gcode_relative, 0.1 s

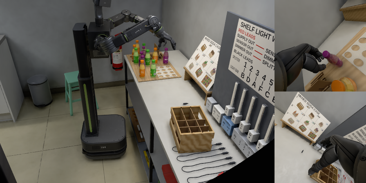R 500 -441 1252, 0 0 -100, 100 -1 0, 81, tips 13 -10 103, 18 89 104, 3 90 105, -11 90 102, -24 88 86. L 614 274 999, 0 0 -100, -100 0 0, 14, tips 12 -26 104, 20 -53 105, 6 -53 105, -8 -34 56, -18 -33 50. Base. Camera 199 -1858 1806, 7 85 -52, 100 -8 -1

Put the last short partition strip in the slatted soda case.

T1 G91 G1 X0.1 Y1.0 Z0.3
T2 G91 G1 X0.0 Y0.7 Z-0.3 A0.0 B0.0 C0.0 S14.0
M100 (base) -3.5 21.2 2.3
